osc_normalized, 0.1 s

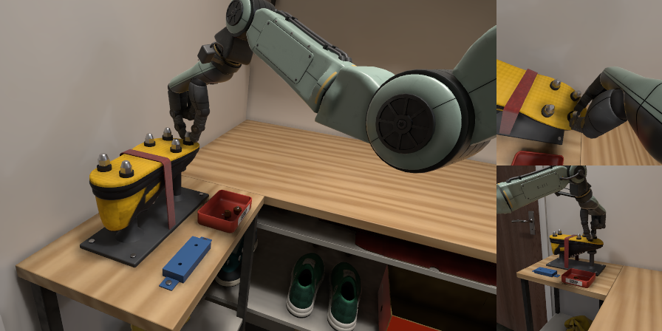R 808 -76 174, 1 0 -100, 99 14 1, 2, tips 19 41 148, 21 71 150, 8 53 89, -13 48 79. Camera 278 316 386, 61 -68 -39, -72 -69 9

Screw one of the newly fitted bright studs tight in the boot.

[0.000, 0.002, -0.008, 0.001, 0.001, -0.081, 1.00, 0.007, 0.037, -0.026, 0.009, -0.033, -0.024, 0.000, 0.003, -0.006, 0.000, 0.000, -0.007]
